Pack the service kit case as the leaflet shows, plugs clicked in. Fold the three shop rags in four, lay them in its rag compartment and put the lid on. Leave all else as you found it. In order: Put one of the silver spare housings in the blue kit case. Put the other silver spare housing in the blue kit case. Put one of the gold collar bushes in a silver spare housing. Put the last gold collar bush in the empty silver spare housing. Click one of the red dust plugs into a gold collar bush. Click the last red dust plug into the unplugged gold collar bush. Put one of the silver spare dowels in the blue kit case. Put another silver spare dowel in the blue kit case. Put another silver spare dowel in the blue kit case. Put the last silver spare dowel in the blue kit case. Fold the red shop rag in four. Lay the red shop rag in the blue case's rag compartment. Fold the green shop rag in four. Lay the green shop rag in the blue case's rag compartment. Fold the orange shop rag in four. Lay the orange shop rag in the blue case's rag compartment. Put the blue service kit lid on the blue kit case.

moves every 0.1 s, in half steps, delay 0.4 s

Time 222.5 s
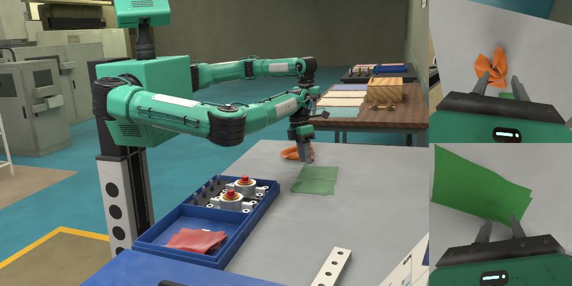C516 R574609567511598486516484403042e504557505 L596589654500600499591499458050e541540730

R518492513508532502500
R518492513508532502500
R518492513510530504504
R518492513510530504500
R516494511508530502500
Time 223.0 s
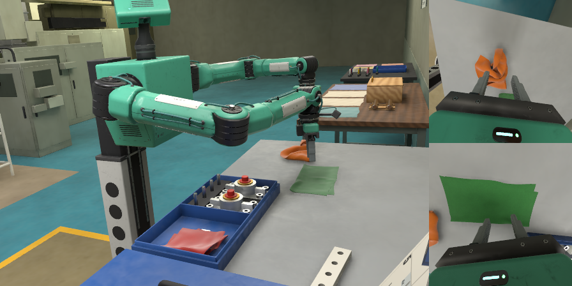C516 R579608570505600492489492401047e507559512 L596589654500600500591500458050e541540730

R508496508504518500500
R500496502502506500500
hold
R498498498
hold
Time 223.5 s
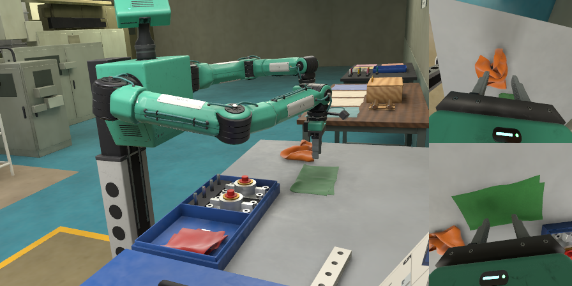C516 R585606575500600500459500409051e510559519 L596589654500600500591500458050e541540730

R498502500e502494504
R496520500500498500500 Le504496498
R496538498
R496546498500496500500
R496548500
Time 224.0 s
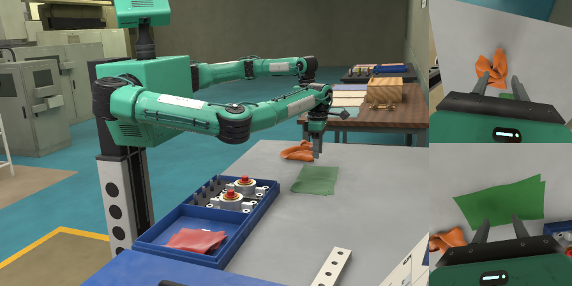C516 R586606575500600500458500409051e510559520 L596589654500600500591500458050e541540730

R498548502500496498500
R496546500
R496536500500498500500
R496528500
R498518500
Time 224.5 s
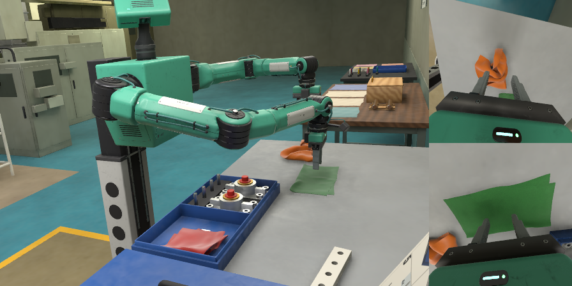C516 R586618575500600500461500408051e509563521 L596589654500600500591500458050e541540730

R498512500
R496512500
R496512498
hold
R496506498
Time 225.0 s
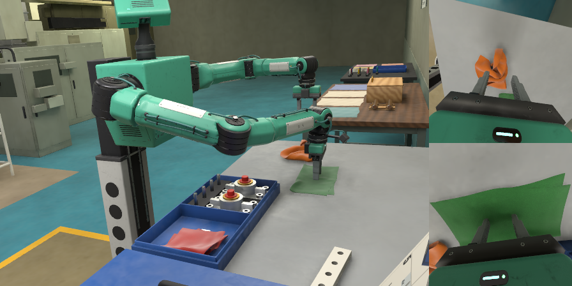C516 R586627575500600500462500407051e508568522 L596589654500600500591500458050e541540730

hold
R496506498500500500500
hold
R496506498500500500492
hold
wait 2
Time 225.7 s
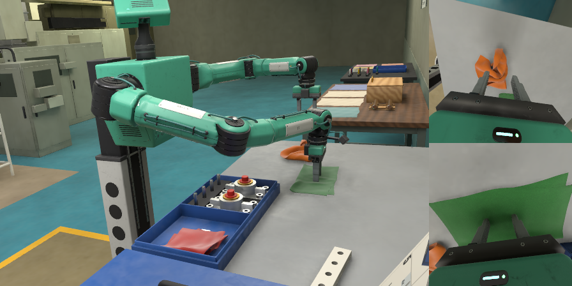C516 R586628575500600500462500407051e508569523 L596589654500600500591500458050e541540730

R496506498500500500494
hold
R496506498500500502493
hold
R498506498500500500494
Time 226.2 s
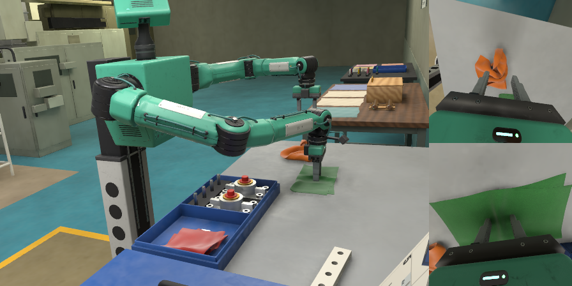C516 R586628575501600500462500407037e508569523 L596589654500600500591500458050e542540730

hold
R496506498500500500493
hold
R496506498500500500493
hold
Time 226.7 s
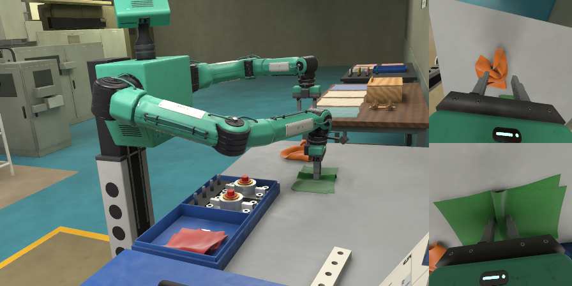C516 R586628575500600500462500407025e508569523 L596589654500600500591500458050e541540730

R496506496500500502495
hold
hold
hold
hold
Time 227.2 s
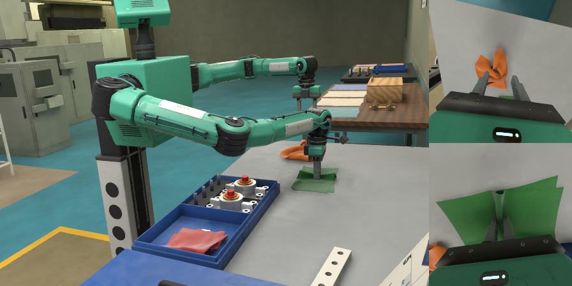C516 R586628575501600500463500407013e508569523 L596589654500600500591500458050e541540730

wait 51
R496494498
R496480498
R498470498500502500495
R498466498e504480498
R496466500e506478500
R496466500
R496468498
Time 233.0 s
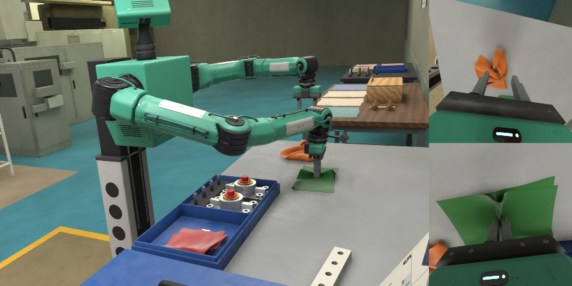C516 R586626575500600500463500407006e508569522 L596589654500600500591500458050e542540730

R498466498
R498462498
R496458498
R496456498
R496454498
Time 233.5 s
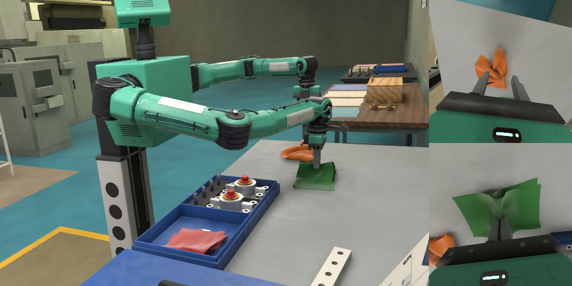C516 R586617575500600500462500408003e509564521 L596589654500600500591500458050e541540730

R494456498
R494458498
R496456498
R494454498e502474498
R486454496e502472492
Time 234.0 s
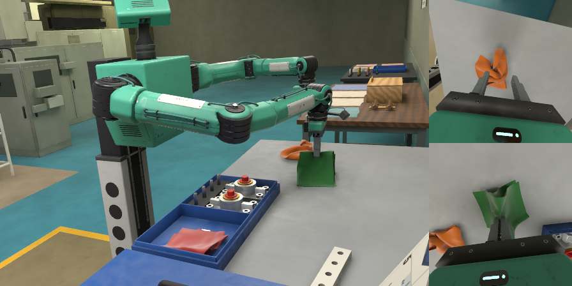C516 R585606575500600500462500408003e510559520 L596589654500600500591500458050e541540730

R480452491500502500500
R476452489
R476452489500502500500
R476452491
R476454491e495474484
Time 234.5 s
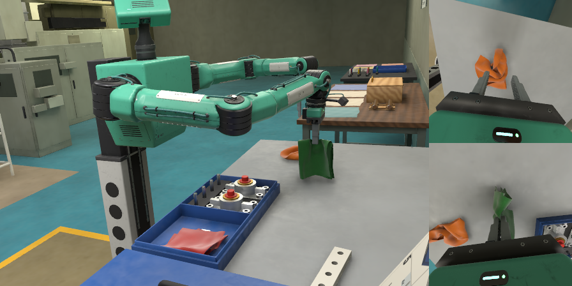C516 R583594574500600500461500408003e510553518 L596589654500600500591500458050e541540730

R484470495e498476490
Re500490500
R496500500
hold
hold
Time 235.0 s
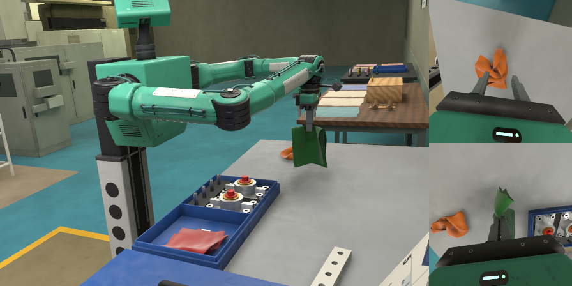C516 R578581572500600500460500408003e509547512 L596589654500600500591500458050e541540730

R496498498
hold
hold
hold
hold
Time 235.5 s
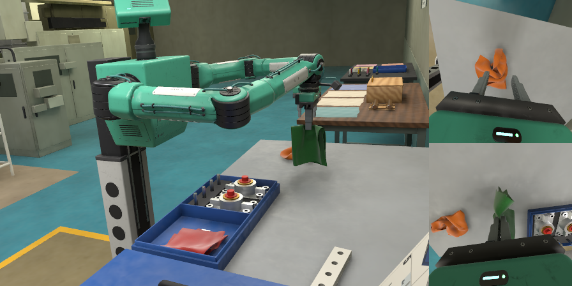C516 R577581572500600500460500408003e509546511 L596589654500600500591500458050e541539730

hold
hold
hold
hold
hold
